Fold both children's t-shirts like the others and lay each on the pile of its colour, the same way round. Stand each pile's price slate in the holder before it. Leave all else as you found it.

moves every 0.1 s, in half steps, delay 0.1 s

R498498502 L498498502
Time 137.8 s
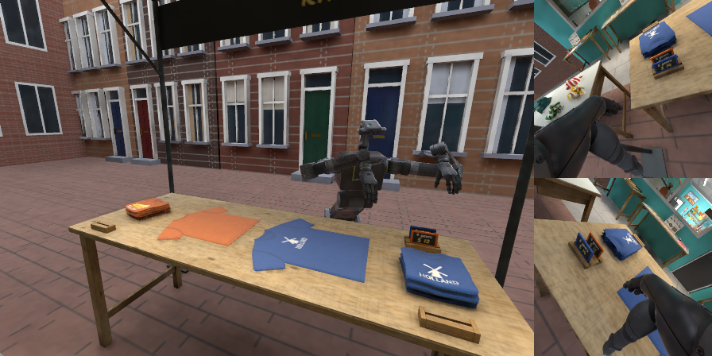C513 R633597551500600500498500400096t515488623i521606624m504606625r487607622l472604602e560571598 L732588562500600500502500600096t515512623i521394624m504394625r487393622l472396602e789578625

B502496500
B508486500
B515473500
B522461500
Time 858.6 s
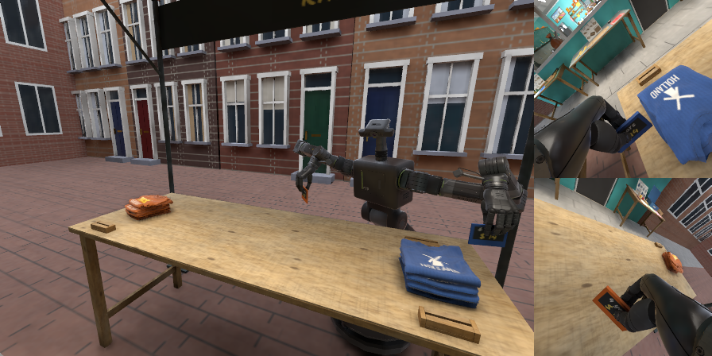C513 R550593568500600500407500463000t515538624i519554625m504551625r488548621l473550609e557544655 L680589435500600500542500591001t514462625i520446627m504447625r487450621l473451608e750579491

L446498464498504502500
Rt497522491i501487494m502492495 L443500462498506502500
L437500459498506502500
L433500458498506502500
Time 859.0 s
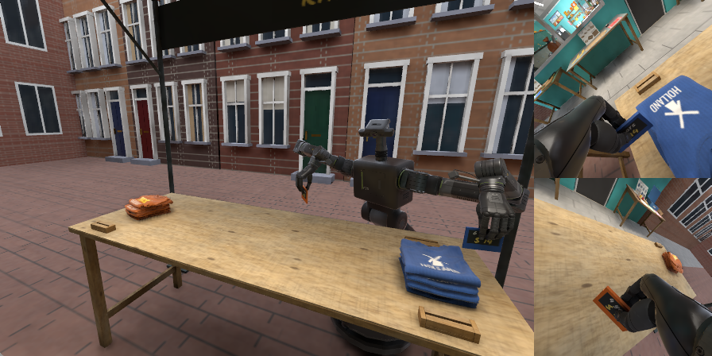C513 R550593568500600500407500463000t515537624i521554625m504551625r488549621l473550609e557543655 L668590426499600500546501589001t514462625i520446627m504447625r487450621l473450608e741576483

Ri499490496m500490494 L435502457498506502500
L434502454498506502500
L434502454498506502500
Rm503493496 L434504454497506504500
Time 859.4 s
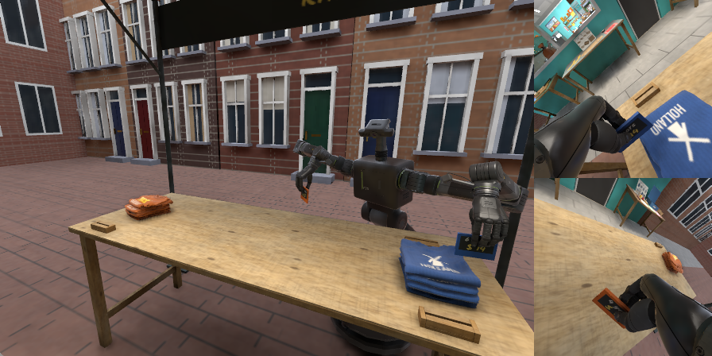C513 R550593568500600500407500463000t514537624i521554625m502551624r488549621l473550609e557543655 L656591418498600499549502587001t514462625i520446627m504447625r487450621l473450608e730573475

L436504453497506504500
L440506453498508502500
Rm501490495 L440506455496508501500
L442508455e441490478
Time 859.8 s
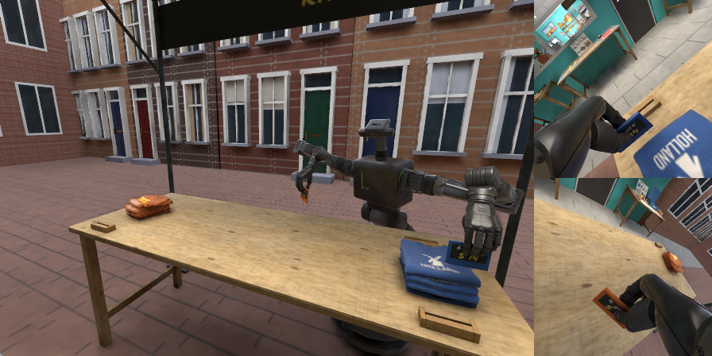C513 R550593568500600500407500463000t515537624i521554625m505551624r488549621l473550609e557543655 L641593406497600498554503584001t514462625i520446627m504447625r487450621l473450608e717572469

L444510454498502502500e438488481
Rt498523491m500489494 L446512452
L448520454
L453524459
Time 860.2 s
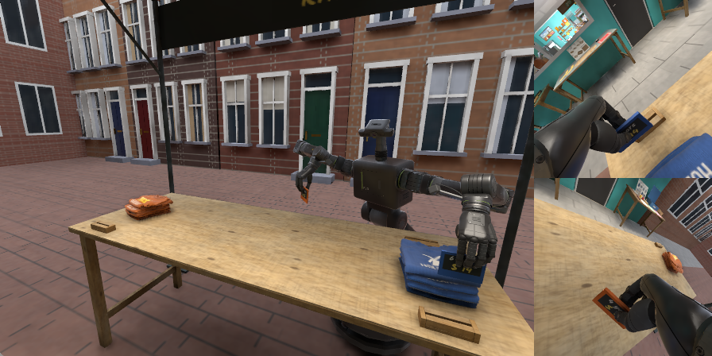C513 R550593568500600500407500463000t515537625i521554625m504551625r488549621l473550609e557544655 L630596396496600498555504583001t514462625i520446627m504447625r487450621l473450608e704570465

Rm501491495 L462526466
L475526476
L484528486
L491530491
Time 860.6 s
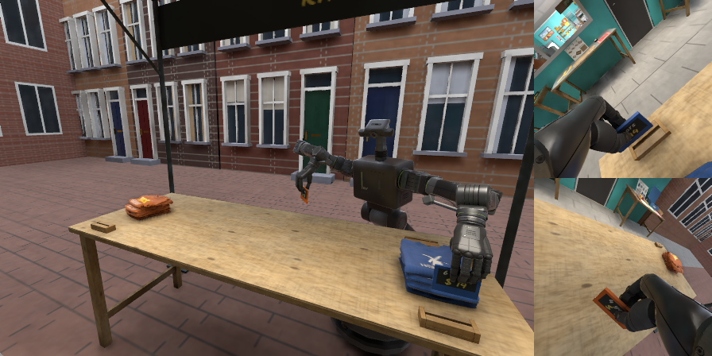C513 R550593568500600500407500463000t515537625i521554625m503551625r488549621l473550609e557543655 L623603390496600498555504584001t514462625i520446627m504447625r487450621l473450608e695571464

L493530495
L496532497
L496532499t503475490m500503498l500499500
L500528500
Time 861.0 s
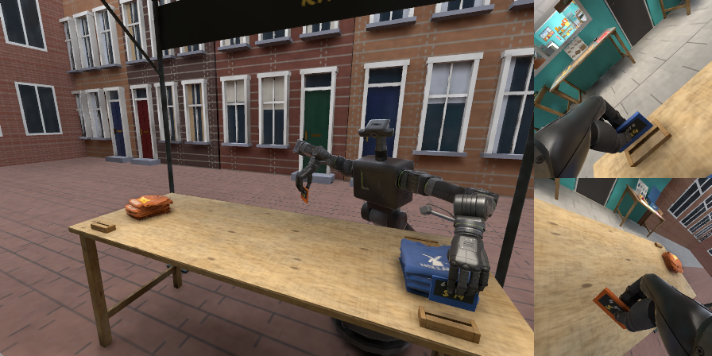C513 R550593568500600500407500463000t515537625i521554625m503551625r488549621l473550609e557543655 L622610389496600498555504584001t514462625i520446627m504447625r487450621l473450608e694574464

L500524502
L502514502
hold
hold
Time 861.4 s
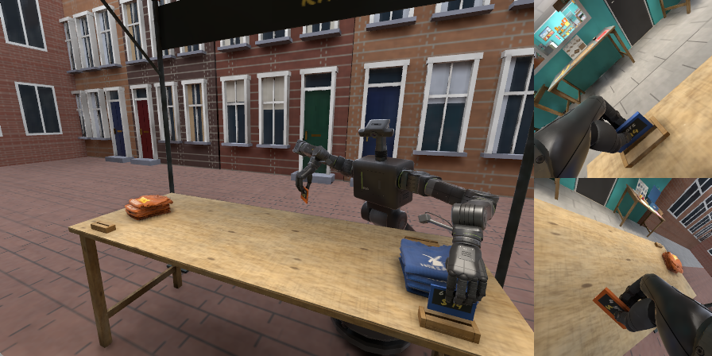C513 R550593568500600500407500463000t515537625i521554625m503551625r488549621l473550609e557543655 L622614389496600498555504584001t514462625i520446626m504447625r487450621l473449608e694575464

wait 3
L499494504
hold
hold
L499496504
Rt499523490
hold
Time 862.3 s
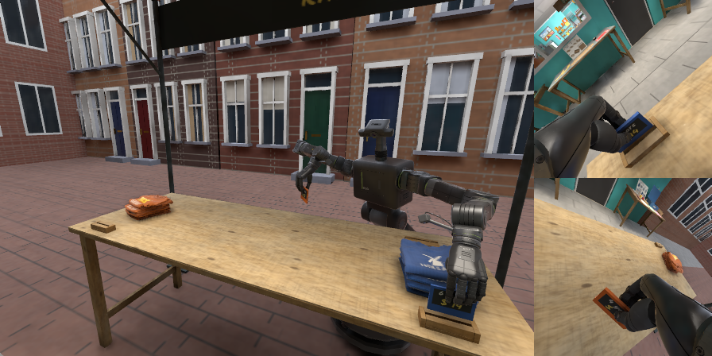C513 R550593568500600500407500463000t515537625i521554625m503551625r488549621l473550609e557543655 L622614389496600498555504584001t514462625i520446626m504447625r487450621l473449608e694575464

L501498504
L501502506498498502500
L501506506
L501506504
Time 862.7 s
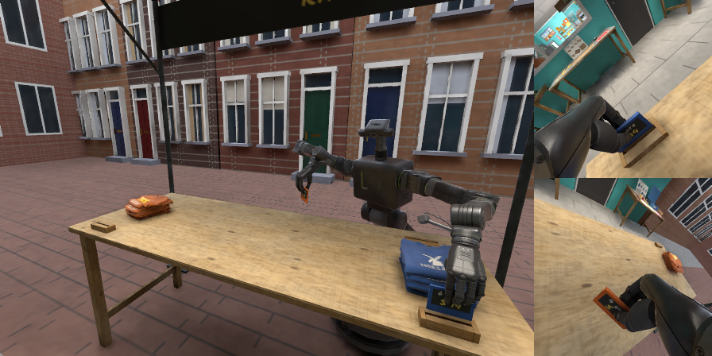C513 R550593568500600500407500463000t515537624i521554625m503551625r488549621l473550609e557543655 L622615390495600497554505584001t514462625i520446626m504447625r487450621l473449608e696575464

L502504502
L502504502
L502504502
L500502502
